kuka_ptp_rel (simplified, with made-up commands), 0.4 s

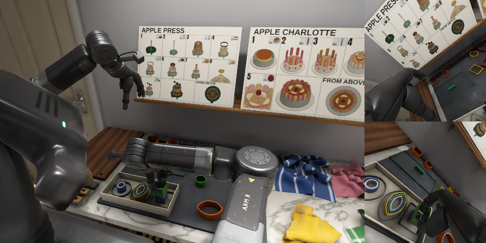R joints 93 12 -90 108 56 -99 91, 435 26 947, -5 -12 -99, 100 1 -5, 38, tips 15 20 124, 24 73 125, 7 73 125, -10 42 57, -22 42 51. L joints 112 32 -71 84 74 -97 49, 554 152 1205, 0 0 -100, -100 0 0, 96, tips 15 12 123, 23 -106 124, 6 -106 125, -10 -40 66, -21 -39 60. Torso joints 270. Base. Camera -76 -231 1505, 83 27 -48, 30 -95 -2

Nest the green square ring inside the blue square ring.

R: PTP_REL {A1 -0.69, A2 -0.06, A3 -0.54, A4 -0.46, A5 -0.70, A6 0.21, A7 0.42}
R: GRIP(23.5)
